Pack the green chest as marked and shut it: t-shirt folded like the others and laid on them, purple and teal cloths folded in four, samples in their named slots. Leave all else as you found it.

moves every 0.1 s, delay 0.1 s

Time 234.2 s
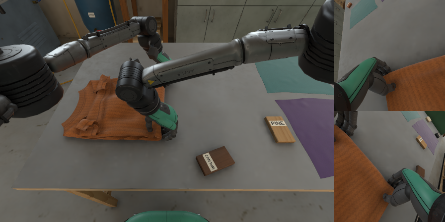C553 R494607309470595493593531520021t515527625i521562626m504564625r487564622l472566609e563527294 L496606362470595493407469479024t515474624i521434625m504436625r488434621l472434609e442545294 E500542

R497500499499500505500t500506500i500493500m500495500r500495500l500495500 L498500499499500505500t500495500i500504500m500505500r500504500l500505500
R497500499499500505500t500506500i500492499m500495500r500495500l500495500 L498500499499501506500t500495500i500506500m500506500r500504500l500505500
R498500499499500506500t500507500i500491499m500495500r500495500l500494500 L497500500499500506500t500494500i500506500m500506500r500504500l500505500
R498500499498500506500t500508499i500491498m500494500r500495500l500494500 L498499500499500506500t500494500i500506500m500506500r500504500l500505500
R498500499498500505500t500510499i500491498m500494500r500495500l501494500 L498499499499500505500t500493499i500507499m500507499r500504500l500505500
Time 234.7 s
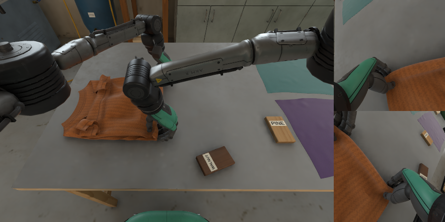C553 R493606308461592492590540520010t515531626i521555627m504557626r487557622l472558609e567528294 L495606362461592491411460480012t515469625i521441626m504442626r488440621l472442609e447544295 E500542

R498500500499500503500t499505498i500495498m500494499r500495500l501494500 Lt500492499i500507499m500507499r500504500l501505500
R499500500t500506498m500493499r500494500l500494500 L499500500i500507499m500507499r500504500l501505500
Rm500493499r500494500 Lt500496499i500507499m500507499r500504500l500505500
Rt500513497i499494498m500498498 Li500507499m500507499r500504500
Rt501522494i498489497m500497497 Li500507498m500503498r500504500l500502500
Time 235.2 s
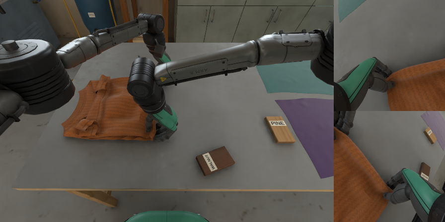C553 R492606308457590491588544519007t516530626i522553626m504551627r487548622l472549609e569529294 L494606362458590491412457481007t515469626i521446626m503448627r488446621l472450609e449543295 E500542

Rt502530490i498485495m501495496 Lt501487497i499505498m501504497r500506500
Rt502530489i498484493 Lt502477494i499508497m501506497r500505500
Ri499483493 Lt503470490i498512495m501509496
Ri499483493m500492496 Lt503469489i499514494
Li499515494m501510495
